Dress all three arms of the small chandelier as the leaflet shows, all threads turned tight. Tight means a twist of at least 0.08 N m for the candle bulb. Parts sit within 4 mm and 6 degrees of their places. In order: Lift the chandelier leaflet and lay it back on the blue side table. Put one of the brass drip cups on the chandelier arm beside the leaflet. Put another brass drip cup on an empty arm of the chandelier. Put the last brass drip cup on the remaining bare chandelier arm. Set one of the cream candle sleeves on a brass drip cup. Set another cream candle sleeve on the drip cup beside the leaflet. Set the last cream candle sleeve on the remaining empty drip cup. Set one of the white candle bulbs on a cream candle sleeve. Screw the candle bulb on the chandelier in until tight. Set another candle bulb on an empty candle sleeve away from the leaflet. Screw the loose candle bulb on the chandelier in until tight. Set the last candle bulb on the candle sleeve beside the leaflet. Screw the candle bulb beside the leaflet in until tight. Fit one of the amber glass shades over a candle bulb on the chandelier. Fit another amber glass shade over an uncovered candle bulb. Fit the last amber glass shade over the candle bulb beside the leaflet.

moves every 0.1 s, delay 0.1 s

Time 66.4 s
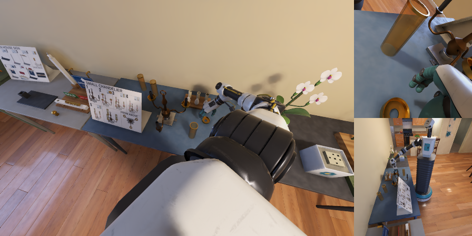C558 R553685370500600500403500476068t515505624i524589625m507588625r490540566l479539560e578591313 E456557

hold
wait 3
R498498500
hold
hold
R500499499
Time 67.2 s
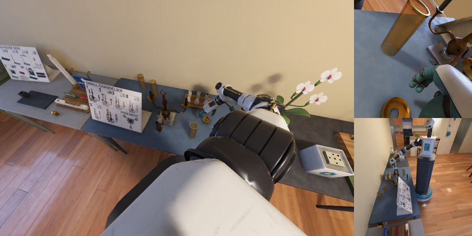C558 R553684370500600500403500476068t515505624i524589625m507588625r490540566l479539560e578592313 E456557

R500505499
R500512500
R500519500
R499523500
R499520499
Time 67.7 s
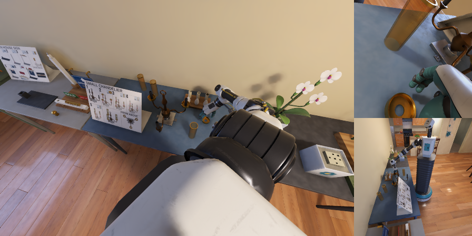C558 R553693371500600500403500476068t515505624i524588625m507588625r490540566l479539560e569599315 E456557

R498514498
R499506498
hold
hold
hold
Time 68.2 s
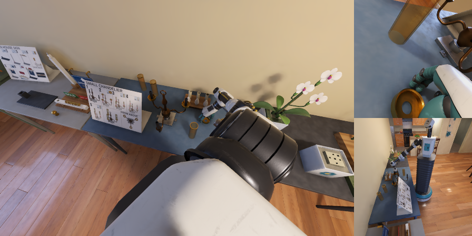C558 R553697371500600500403500476068t515505624i524589625m507588625r490540566l479539560e563602317 E456557

hold
hold
R499496498
hold
hold
hold
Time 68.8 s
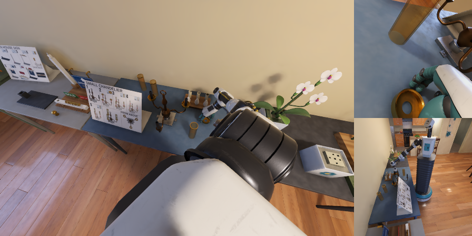C558 R554697371500600500403500476068t515505624i524589625m507588625r490540566l479539560e564602316 E456557

Rt500505500i499495500m500495500
hold
Rt500505500i500495500m500495500
Rt500504500i500495500m500495500
Rt500504500i500495500m500495500
Rt500499500i500499500m499500500
